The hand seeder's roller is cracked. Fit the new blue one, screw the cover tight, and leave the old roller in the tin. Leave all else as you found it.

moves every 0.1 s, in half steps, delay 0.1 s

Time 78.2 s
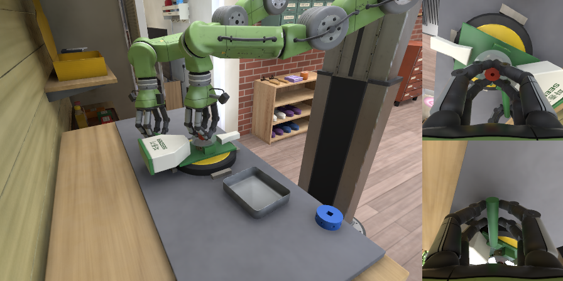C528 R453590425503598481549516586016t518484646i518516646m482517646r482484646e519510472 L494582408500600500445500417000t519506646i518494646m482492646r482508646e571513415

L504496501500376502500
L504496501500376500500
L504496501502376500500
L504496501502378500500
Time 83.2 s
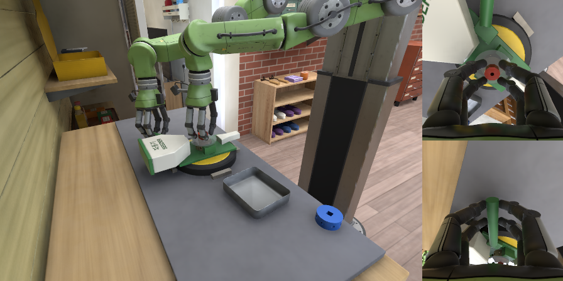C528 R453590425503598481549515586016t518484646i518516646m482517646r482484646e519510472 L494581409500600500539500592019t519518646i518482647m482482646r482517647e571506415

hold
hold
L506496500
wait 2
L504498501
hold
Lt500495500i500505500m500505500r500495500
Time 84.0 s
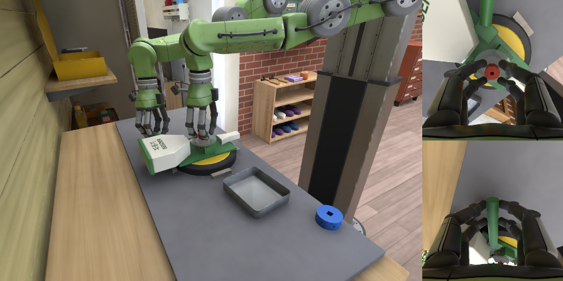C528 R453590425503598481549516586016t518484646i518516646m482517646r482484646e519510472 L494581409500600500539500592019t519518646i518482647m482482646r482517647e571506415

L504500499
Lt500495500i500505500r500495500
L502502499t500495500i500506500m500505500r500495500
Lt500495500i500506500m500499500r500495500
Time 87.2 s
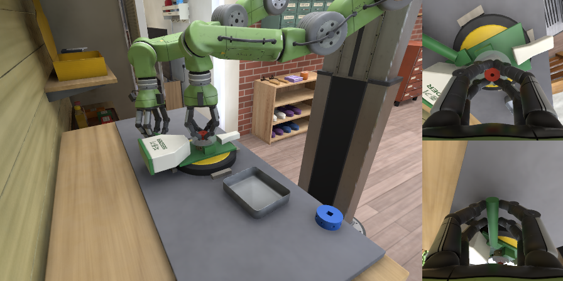C528 R453590425503598480549516586016t518484646i518516646m482517646r482484646e518509472 L494581409500600500599500513000t519507645i518495646m482489646r482509646e571516415

L502496499501450502500
hold
L502496499500498500500
hold
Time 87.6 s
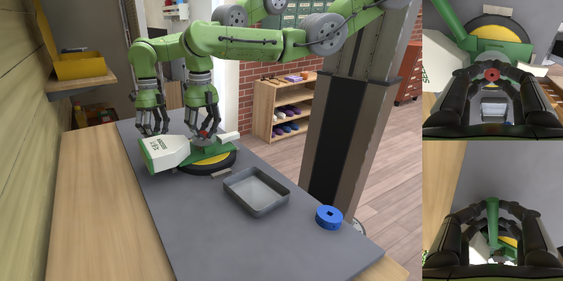C528 R453590425503598480549516586016t518484646i518516646m482517646r482484646e518509472 L494581409500600500585500553000t519507645i518495646m482489646r482509646e572517415

hold
hold
L502494499t500496499i500505498m500505498r500493497
Lt500501500i500501500m500501500r500499500
Li500499500m500499500r500501500
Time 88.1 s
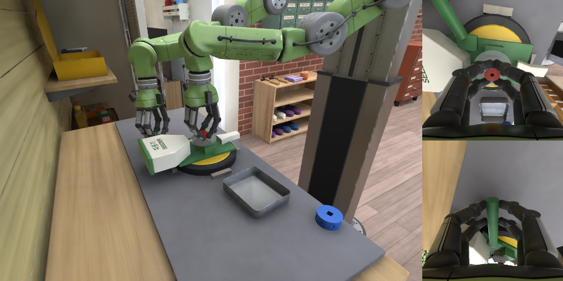C528 R453590425503598480549516586016t518484646i518516646m482517646r482484646e518509472 L494581409500600500584500554000t519507645i518494646m482489646r482509646e571517415

L502494499500508502500t500501500i500498500m500498500r500501500
L504494499500548502500t500502500i500497500m500498500r500501500
L504496499500594500500t500503500i500496500m500497500r500502500
L504496499500618500500t500507500i500490500m500492500r500505499
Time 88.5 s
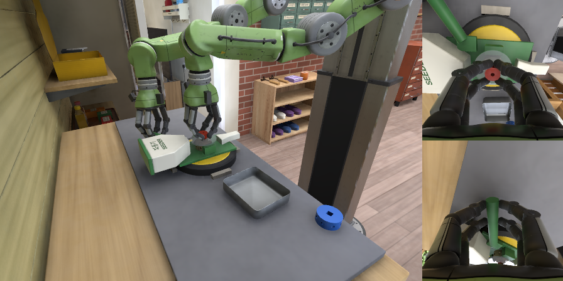C528 R453590425503598480549516586016t518484646i518516646m482517646r482484646e518509472 L494581409500600500591500543000t519509646i518492646m482487646r482513647e572517415

L504498501500622500500t499507500i500489499m500492500r500505498
L504498501500624500500t499506500i500493500m500496500r500504499
L504498501500624500500m500501500r500502500
L506498500500624500500t500501501r500500501
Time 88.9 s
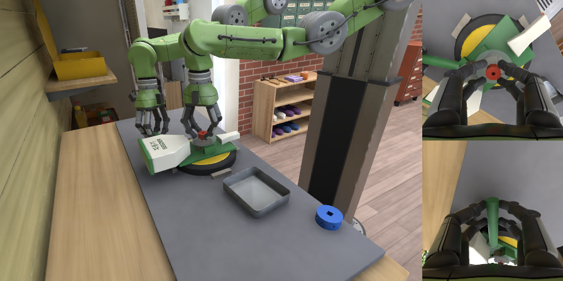C528 R453590425503598481549516586016t518484646i518516646m482517646r482484646e518509472 L494580409500600500592500460018t518517646i518482646m482480646r482517646e571516415

L506498500500622500500
L504498499500622500500i500501500
L504498501500622502500m500500501
L504498499498624501500
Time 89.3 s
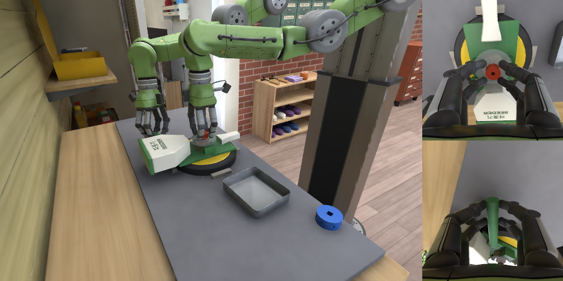C528 R453590425503598481549516586016t518484646i518516646m482517646r482484646e518509472 L494581409500600500528501404020t518518647i518482646m482482646r482518647e571515415

L504498499498624500500
L504496499498624500500
L504498501500622500500
L504498501500622500500
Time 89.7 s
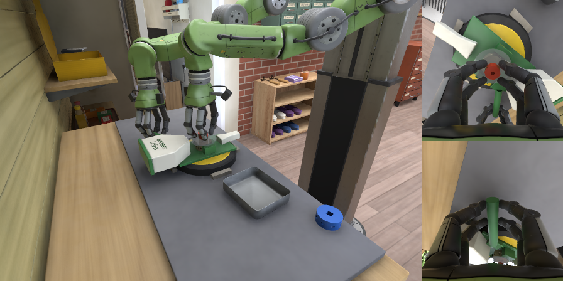C528 R453590425503598480549516586016t518484646i518516646m482517646r482484646e518509472 L494580408500600500454500411019t518518647i518483646m482482647r482517647e571514415

L504498499500622500500
L504496499500624502500
L504498499500624502500
L504498501500624500500
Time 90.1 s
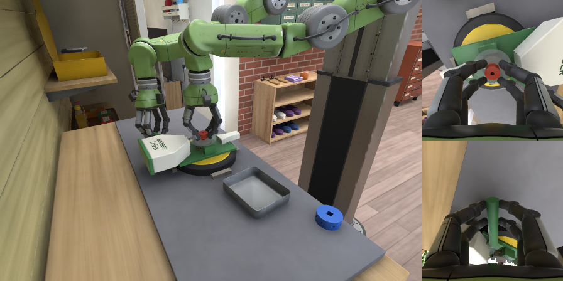C528 R453590425503598480549516586016t518484646i518516646m482517646r482484646e518509472 L494581408500600500402500478019t518518647i518483646m482482647r482517647e571513415

L504498501500624500500
L504496499500624500500
L504496499500624502500
L504498499500622502500
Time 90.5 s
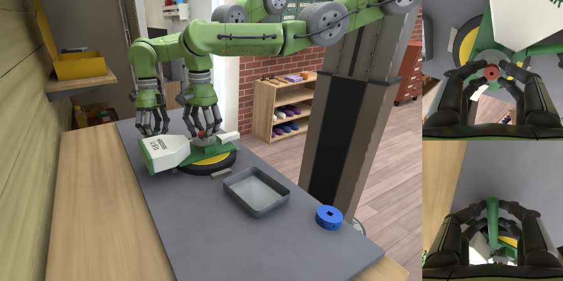C528 R453590425503598480549516586016t518484646i518516646m482517646r482484646e518509472 L494581409500600500428500569019t518518647i518483646m482482647r482517647e571511415

L506500500500622500500
L504498499500622500500
L504496501500616500500
L504496501500574502500
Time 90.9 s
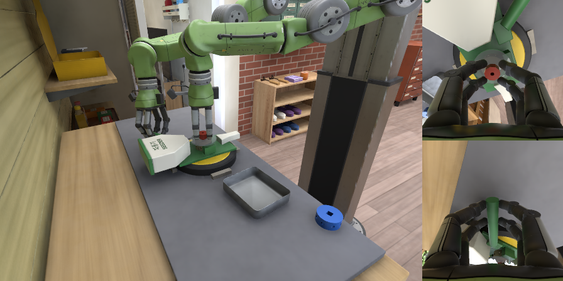C528 R453590425503598481549516586016t518484646i518516646m482517646r482484646e518509472 L494581408500600500507500600019t518518647i518483646m482482647r482517647e571509415

L504498501500530502500
L504500499500506500500
hold
hold
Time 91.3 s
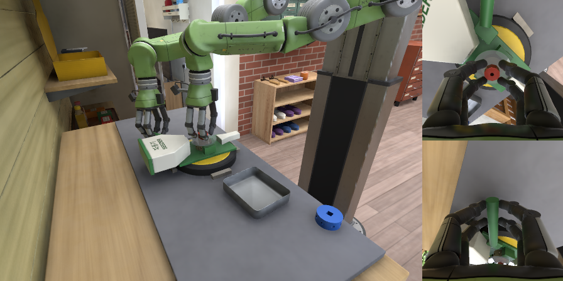C528 R453590425503598480549516586016t518484646i518516646m482517646r482484646e518509472 L494581409499600500539500592019t518518647i518483646m482482647r482517647e571508415

Lt500497500i500502500m500504500r500497500
L504498499t500494500i500504500m500506500r500495500
Lm500506500r500495500
L505500497t500494500i500504501m500506500r500495500
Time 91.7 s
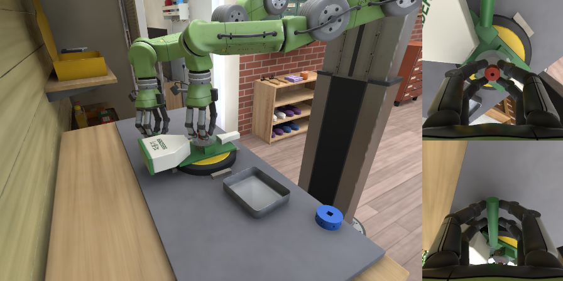C528 R453590425503598480549516586016t518484646i518516646m482517646r482484646e518509472 L494581409500600500539500592014t518515647i518484646m482485647r482515647e571508415

L504500499500498500500t500494500i500504501m500506500r500495500
L504498499500490500500t500494500i500505500m500501499r500499500
Re497498497 L504498499500450500500t500500499i500506499e494486499
L504498499500406500500t500501499i500507499
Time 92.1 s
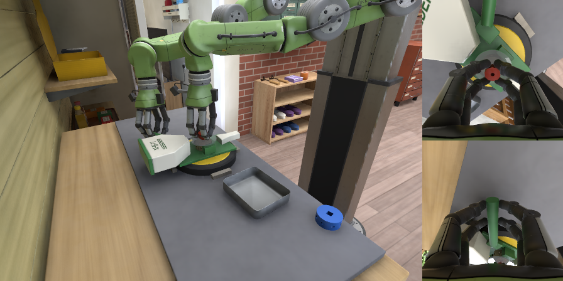C528 R453590425503598480549516586016t518484646i518516646m482517646r482484646e518509472 L494581408500600500534500594003t518509648i518489647m482488647r482512647e571508415

L504498499500380500500t500494498i500504498m500507498r500494498
L504496501500376502500t500489496i500506497m500512496r500490496
L504496501500376502500t500486495i500510495m500516494r500485494
L504496499500374500500t500489495i500513494
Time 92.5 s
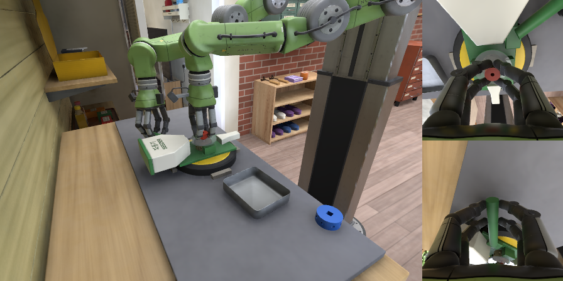C528 R453590425503598481549515586016t518484646i518516646m482517646r482484646e519509472 L494581408500600500454500589000t519507647i518492646m482490647r482510646e571509415

L504496499502374500500i500512494m500515494
L504496501500376500500
L504496501500376500500
L504496501500374500500
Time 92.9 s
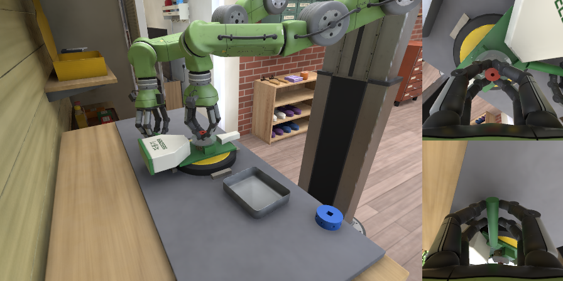C528 R453590425503598481549516586016t518484646i518516646m482517646r482484646e519509472 L494581408500600500405500531000t519505646i518493646m482490647r482509646e571511415

L504496501500374502500
L504496501500374502500
L504496501500376500500
L502496500502374500500
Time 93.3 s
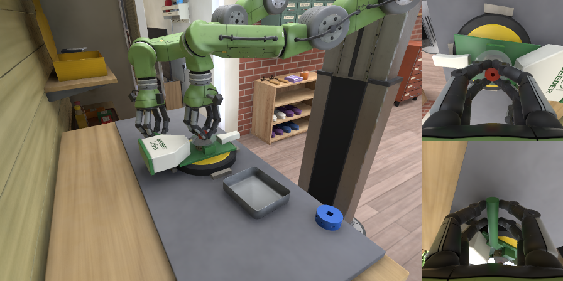C528 R453590425503598481549516586016t518484646i518516646m482517646r482484646e519509472 L494581408499600500416499446000t519505646i518493646m482491647r482509646e572513415

L502496499502374500500
L502496499500374500500
L502496499500376500500
L502496499500376500500
